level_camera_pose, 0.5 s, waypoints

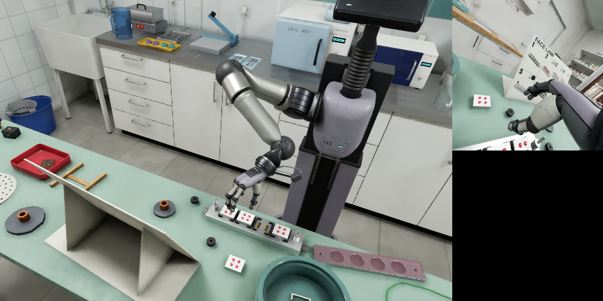R 77 637 580, -19 91 -37, -85 -34 -39, 55, tips 12 5 105, 20 73 106, 6 73 106, -8 34 55. Base. Camera 765, 3 61 79, 100 -5 0
R519659395481591463415466461055t500500500i500500500m500500500r500500500 B500500500

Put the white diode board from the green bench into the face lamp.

R519659395481591463415466461056t500499500 B496532500
